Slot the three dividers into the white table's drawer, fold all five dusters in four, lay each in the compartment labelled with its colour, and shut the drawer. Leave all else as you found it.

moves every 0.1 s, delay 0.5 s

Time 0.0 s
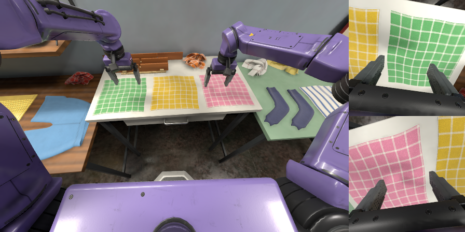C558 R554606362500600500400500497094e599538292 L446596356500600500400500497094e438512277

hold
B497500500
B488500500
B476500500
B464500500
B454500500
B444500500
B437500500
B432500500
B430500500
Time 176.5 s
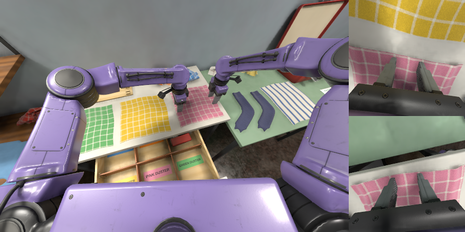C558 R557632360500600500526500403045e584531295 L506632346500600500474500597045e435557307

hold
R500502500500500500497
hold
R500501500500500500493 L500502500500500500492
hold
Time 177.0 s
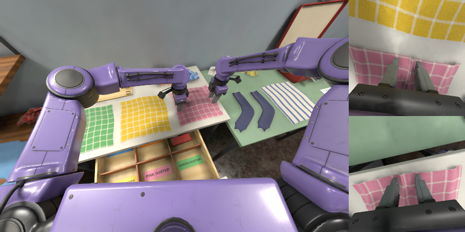C558 R557632360500600500526500403027e584531295 L506632346500600500474500597025e435557307

hold
hold
R500502500500500500491 L500501500500500500491
hold
R500501500500500500503
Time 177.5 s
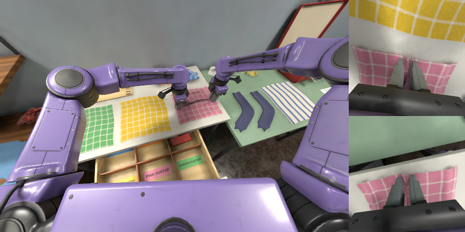C558 R557632360500600500526500403017e584531295 L506632346500600500474500597017e435557307

hold
R500501500499500500495 L500502500500500500495
hold
hold
hold
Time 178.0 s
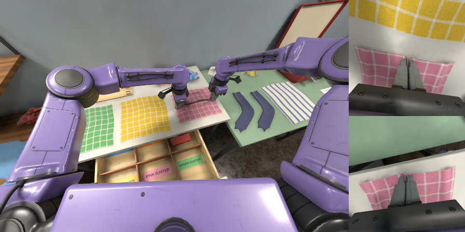C558 R557632360500600501526501403007e584531295 L506632346500600500474500597007e435556307

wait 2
R501493497500499500500 L500493496
R501484494e508492491 L501484492499499500500
R501476492 L502475489
R501471490500499500500 L502471487500498500500e496484496
R502470489500498500500 L502470487
R501470490 L502471487
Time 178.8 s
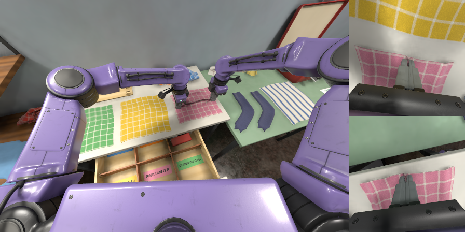C558 R557632359500600500526500403003e584531295 L506632346500600501474499597003e435556307

R501471490 L502471488499499500500
R501471489500499500500 L502472487499499500500
R503473485 L503472484
R505474481 L505474481e498484494
R506475479 L506475478e499485494
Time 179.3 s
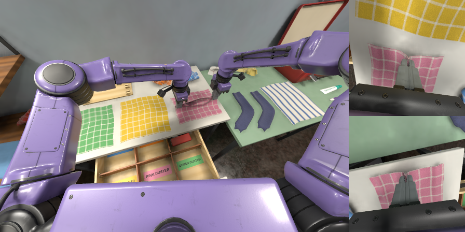C558 R557624357500600500527500404003e587527291 L507624342500600500473500596003e434551305

R507476477 L507476477e499485493
R507476477 L507476476e500483492
R507477478 L506477478e501484492
R505483484 L504483483e501488494
Le501494497
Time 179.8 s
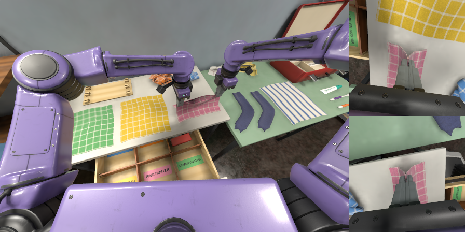C558 R559613351500600501528501404003e591519281 L508613336500600500472500596003e432543302

hold
hold
R500500500
hold
hold
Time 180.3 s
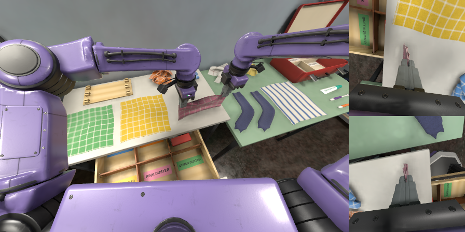C558 R561604343500600501528501404003e594515273 L511604328500600500472500596003e432538300

hold
hold
hold
hold
hold
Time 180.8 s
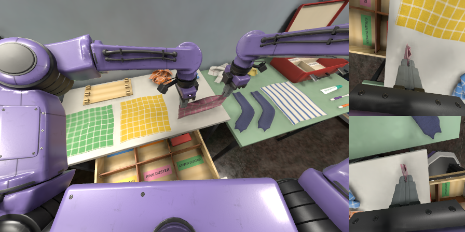C558 R561604342500600500528500404003e594515272 L511603327500600500472500596003e432537299

hold
hold
hold
hold
hold
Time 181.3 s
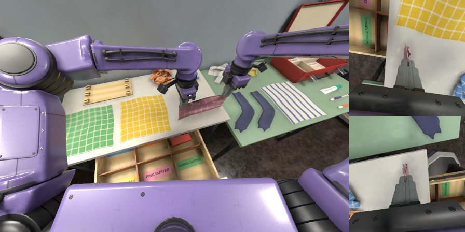C558 R561603342500600500528500404003e594515272 L511603327500600500472500596003e432538299

hold
hold
hold
hold
hold
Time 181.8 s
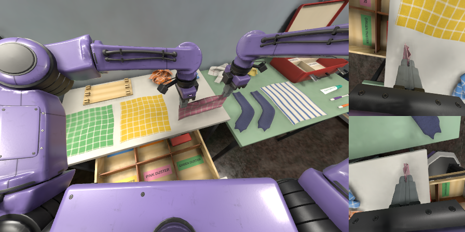C558 R561603342500600500528500404003e594515272 L511603327500600500472500596003e432538299

hold
hold
hold
hold
hold
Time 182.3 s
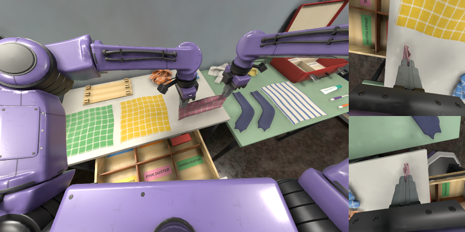C558 R561603342500600500528500404003e594515272 L511603327500600500472500596003e432538299

hold
hold
hold
hold
hold
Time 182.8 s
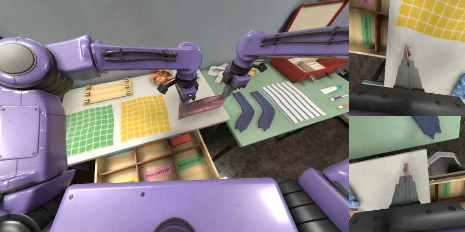C558 R561603342500600500528500404003e594515272 L511603327500600500472500596003e432538299

R499504503 L499504503
R498508507 L498508507
R497512510 L497512510
R496514512 L497514512
R495516515 L495516516
R494519518 L494519519
R493520521 L493521521
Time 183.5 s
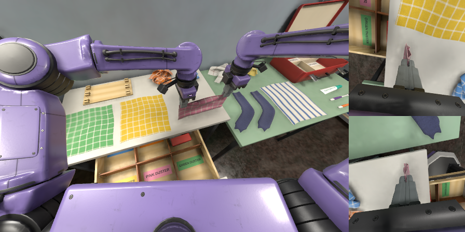C558 R561604343500600500528500404003e594516273 L511604327500600500472500596003e432538300

R493522523 L493522523e500518508
R493522524 L493522523e501519508
R493523523 L493522523e501518507
R493523523 L493522523e502517506
R493522523 L493523523e503517506
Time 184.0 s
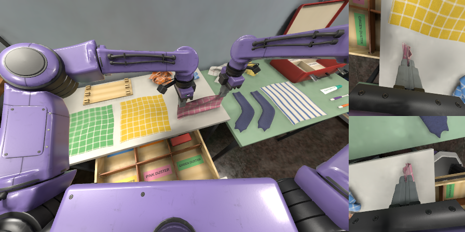C558 R559610348500600500528500404003e591519281 L509610333500600500472500596003e433542302

R493522523 L493523523e503518506
R493522522 L493522522e503517505
R494520520 L494519520e503516504
R494517518 L494516518
R495514517 L495515517
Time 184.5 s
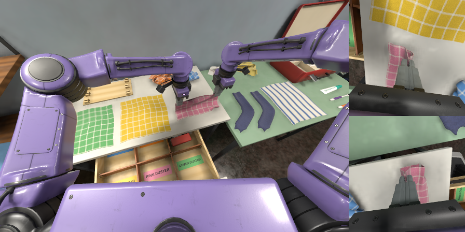C558 R557618356500600500528500404003e587524288 L507618341500600499472501596003e433548304

R495513516 L495514516
R495513515 L495514515
R495513514 L495513515
R497509510 L497509511
R498505506
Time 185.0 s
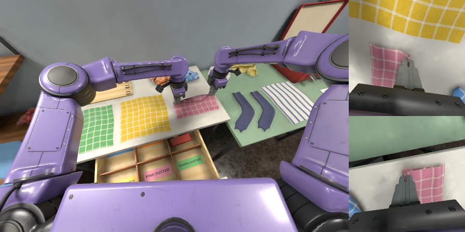C558 R555626364500600500528500404003e583531296 L504626349500600499472501596003e434554306

hold
hold
hold
R499501503500500500514 L499500503500500500514
R498501506500500500524 L498500506500500500524
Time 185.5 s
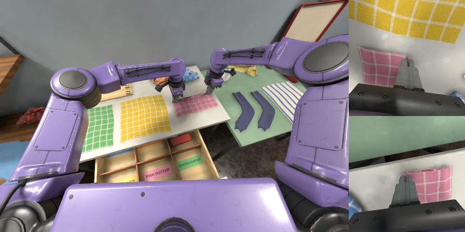C558 R553631371500600500529500404003e579537301 L502631355500600500472500596003e437559307

R497500508 L497500508
R497500509500500500537 L497500509500500500513
R497500509 L497500509
R498497509 L498497509
R498484507 L498484506
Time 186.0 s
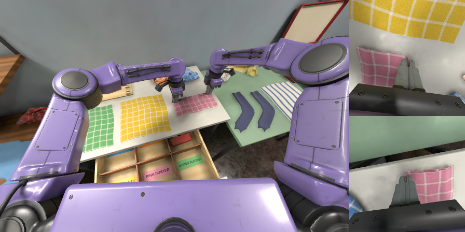C558 R553631371500600500528500404003e579538301 L502631356500600500472500596017e437559307

R499472504 L499472503e500490499
R500472501 L499472501
L500481500
R500492499
hold
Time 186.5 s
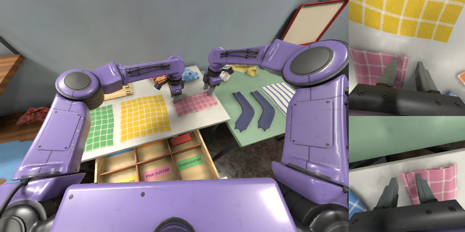C558 R552631374500600500528500404040e577540303 L501631359500600500472500596040e438560307

hold
hold
hold
hold
R497500497500507500500 L489498492
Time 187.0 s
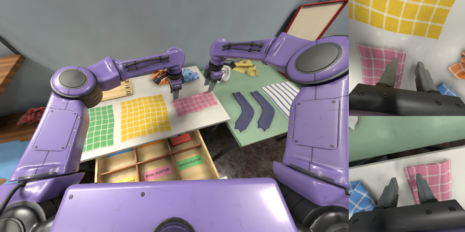C558 R551624375500600500528500404040e577537302 L501624360500600500472500596040e438557307

R493501493500514500503 L478496485
R490500490500520500500 L468493479
R488500488500523500500 L464491477e456487490
R488500488500523500500 L462492476e456489488
R489501488500524500504 L463492476e456491486
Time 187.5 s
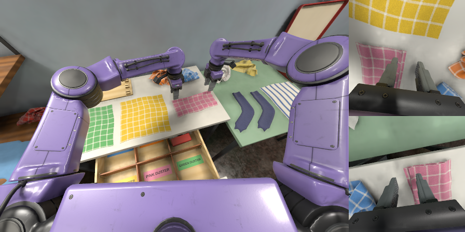C558 R551623375500600500528500404040e577537302 L501624360500600500472500596040e438557307

R490501488500524500500 L463493476
R489500488500524500500 L464493475500500500503
R489500487500523500500 L463493475
R489500488500523500503 L463492475
R489501488500523500500 L463492476499500501500e462496478
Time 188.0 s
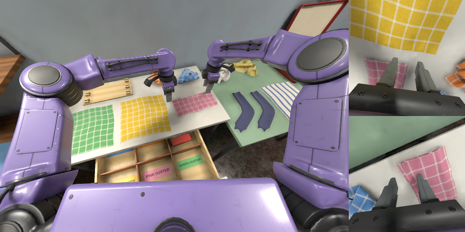C558 R548624372500600500505500400043e574534300 L491621353500600500472500596040e424552304

R489500488500524500500 L463492476
R489501488500524500500 L463493476
R489500488500524500503 L463493476
R489500488500523500500 L463493475
R489501488499523500500 L463492475
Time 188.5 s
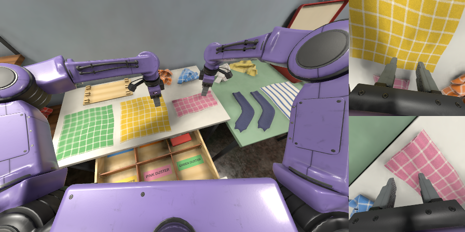C558 R544624367500600500471501404050e569529297 L475618343501600501472499596043e405548295

R489500488500523500500 L463492475e467505469
R489501488500523501504 L463493476
R489500488500524500500 L463493476
R489501488500524500500 L464493476
R489501488500524500500 L464492476
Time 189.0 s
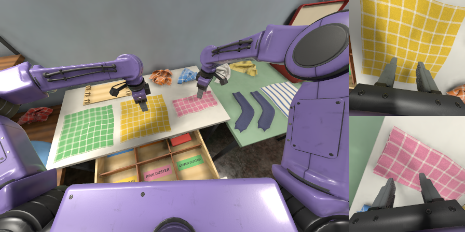C558 R539624362501600500442501418053e563525295 L461616334500600500472500596043e392548285

R489501488500523500503 L464492476500500500503
R490500488500523500500 L463492476
R490500489500522500500 L465493477
R492500492500516500500 L474495482
L485497490499500501500
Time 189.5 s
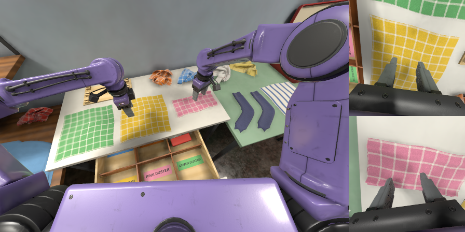C558 R535625358501600500421500438057e558523293 L448613325500600500471500596043e382550275

L494499496
hold
hold
hold
R500500499
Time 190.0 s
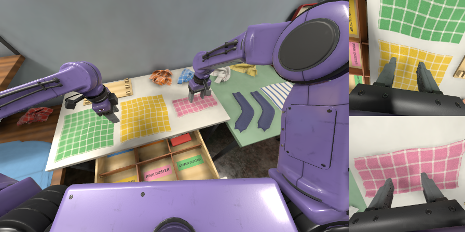C558 R531625354501600500407501464060e552520290 L435610317501600501471499596046e373556260

hold
hold
hold
hold
hold
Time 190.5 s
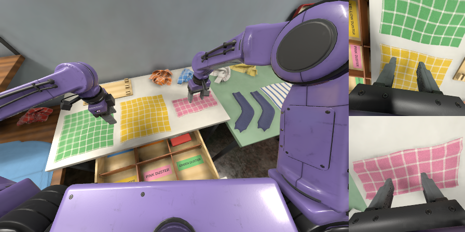C558 R531625354501600500406501467060e552520289 L434610316500600500471500596046e372556258

R500510499
R499519499
R499522499
R499517499
R500511500
R500508499
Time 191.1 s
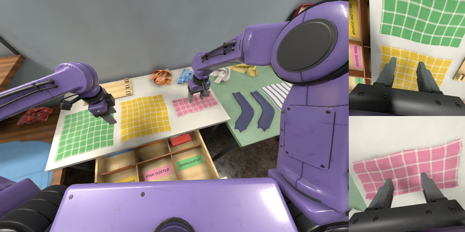C558 R531625353501600500406501467060e552520289 L434610316500600500471500596046e372556259

hold
R500503500
hold
R500501500500500500490
hold
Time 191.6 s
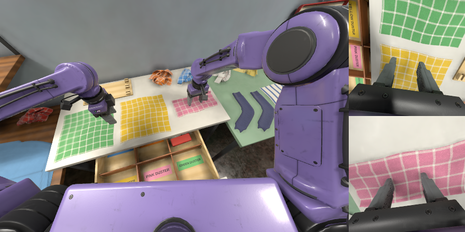C558 R531632353501600500406501467060e551523292 L434610316500600500471500596046e372556258

hold
hold
hold
hold
hold
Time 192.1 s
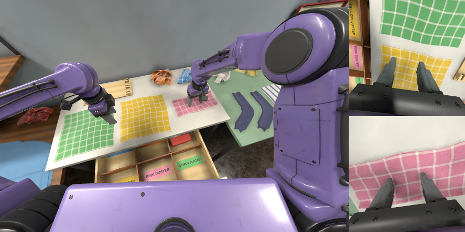C558 R530633353500600500406500467050e551523292 L434610316500600500471500596046e372556259

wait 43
R501501500500500500490
hold
R501501500500500500497
hold
R500501500500500500492
hold
R500501500500500500490
hold
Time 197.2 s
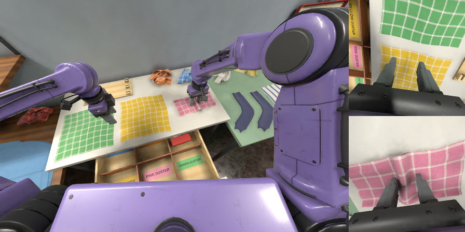C558 R531633353500600500406500467037e551523292 L434610316500600500471500596046e372556259

hold
hold
hold
hold
hold
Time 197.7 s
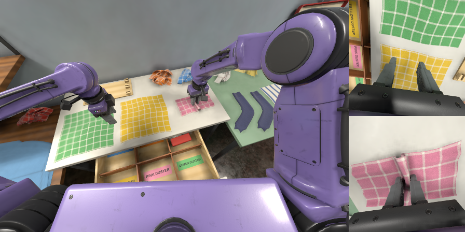C558 R531633353500600500406500467019e551523292 L434610316500600500471500596046e372556259

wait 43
R500501500500500500491
hold
R500501500500500500497
hold
hold
hold
hold
hold
hold
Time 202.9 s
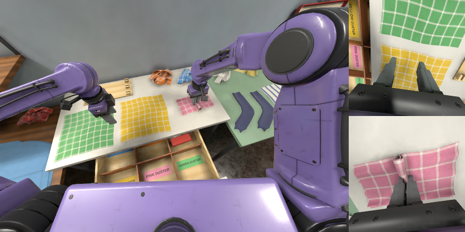C558 R530633353500600500406500467008e551523292 L434610316500600500471500596046e372556259

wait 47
R500492500
R500483500
R500474500
R500470500
R500469500
R500469500
R500469500
R500469500
R500469500
R501469500
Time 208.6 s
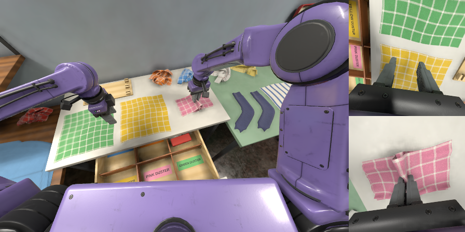C558 R531625353500600500406500467008e551520290 L434610316500600500471500596046e372556259

R501470500
R500471500
R500479500
hold
R500495500
